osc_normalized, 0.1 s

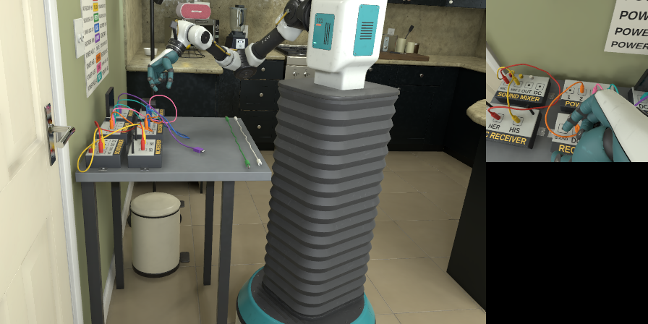R 477 -336 1050, 13 58 -81, 81 -53 -25, 17, tips 15 24 124, 15 69 126, 7 43 74, -10 41 66, -21 39 59. Base. Camera 1112 1052 1338, -55 -76 -34, -82 56 6

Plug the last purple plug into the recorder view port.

[-0.014, 0.028, -0.014, 0.006, -0.013, 0.055, 0.65, 0.000, 0.000, 0.000, 0.000, 0.000, 0.000, 0.000, 0.000, 0.000, 0.000, 0.000, 0.000, 0.000, 0.000, 0.000, 0.000, 0.000, 0.000]
